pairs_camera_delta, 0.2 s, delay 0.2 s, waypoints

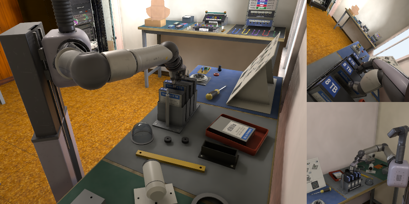R 94 -75 902, 7 82 57, 46 -54 71, 20, tips 14 23 104, 20 55 105, 9 55 105, -8 37 47. Base. Camera 554, -3 -87 -50

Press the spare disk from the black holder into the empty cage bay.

position x=-1 y=+13 z=+7 rotation rx=+1.1 ry=+0.2 rz=+0.3 grip=-15 thumb thumb_x=+3 thumb_y=+40 thumb_z=-22 index index_x=-2 index_y=-19 index_z=-8 middle middle_x=-5 middle_y=-20 middle_z=-10 ring ring_x=+0 ring_y=+0 ring_z=+0 | base forward=+0 left=+0 turn_left=+0.0
